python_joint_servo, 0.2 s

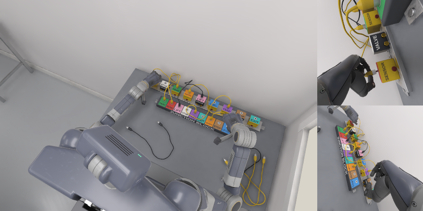R joints 55 49 -43 103 54 -90 -30, 522 -288 226, 23 -14 -96, 76 64 9, 10, tips 17 29 106, 17 65 108, 6 43 75, -10 40 66, -22 39 60. L joints 33 38 -51 62 11 -13 -50, 734 253 88, 78 48 -41, -57 81 -13, 2, tips 17 -35 106, 19 -58 107, 7 -45 63, -10 -43 56, -22 -42 51. Torso joints 640. Base. Camera -14 -200 1236, 42 24 -87, 45 -89 -3
right.servo_j([0.961, 0.854, -0.747, 1.803, 0.934, -1.565, -0.532])
right.gripper.move(0.010)
right.move_thumb(0.017, 0.029, 0.106)
right.move_index(0.017, 0.065, 0.108)
right.move_middle(0.006, 0.043, 0.075)
right.move_ring(-0.010, 0.040, 0.066)
right.move_little(-0.022, 0.039, 0.060)
left.servo_j([0.574, 0.658, -0.894, 1.081, 0.184, -0.226, -0.876])
left.gripper.move(0.002)
left.move_thumb(0.017, -0.035, 0.106)
left.move_index(0.019, -0.058, 0.107)
left.move_middle(0.007, -0.045, 0.063)
left.move_ring(-0.010, -0.043, 0.056)
left.move_little(-0.022, -0.042, 0.051)
torso.move(0.640)
base.move(0.000, 0.000, 0.000)

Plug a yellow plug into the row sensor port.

right.servo_j([0.960, 0.855, -0.747, 1.801, 0.934, -1.565, -0.531])
right.move_thumb(0.017, 0.029, 0.107)
right.move_ring(-0.010, 0.041, 0.066)
right.move_little(-0.021, 0.039, 0.060)
left.servo_j([0.569, 0.651, -0.889, 1.070, 0.176, -0.220, -0.876])
left.gripper.move(0.000)
left.move_thumb(0.021, -0.057, 0.093)
left.move_index(0.023, -0.037, 0.092)
left.move_ring(-0.010, -0.044, 0.056)
